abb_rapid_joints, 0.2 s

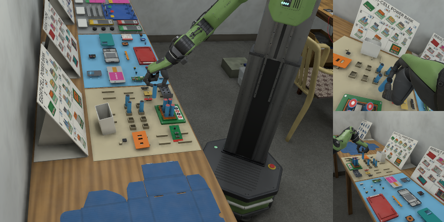R joints 4 33 99 -83 71, 479 -429 129, 10 3 -99, 41 -91 1, 5, tips 18 32 106, 18 61 108, 7 43 65, -10 41 57. Torso joints 829. Base. Camera 1647 34 922, -77 -26 -59, -39 92 10
MoveAbsJ [4.3,32.8,98.6,-83.3,70.9], vmax, fine, tool0;
g_MoveTo 4.7;
Set_thumb [17.5,32.3,106.1];
Set_index [18.0,60.7,107.9];
Set_middle [6.6,43.3,65.1];
Set_ring [-9.7,41.1,57.4];
Set_torso [829.4];
Set_base [0.0,0.0,0.0];

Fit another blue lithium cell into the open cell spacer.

MoveAbsJ [4.2,31.5,102.0,-85.0,68.4], vmax, fine, tool0;
g_MoveTo 0.0;
Set_thumb [17.7,37.8,103.6];
Set_index [19.1,53.6,104.5];
Set_middle [6.6,44.3,63.1];
Set_ring [-9.7,41.3,57.0];
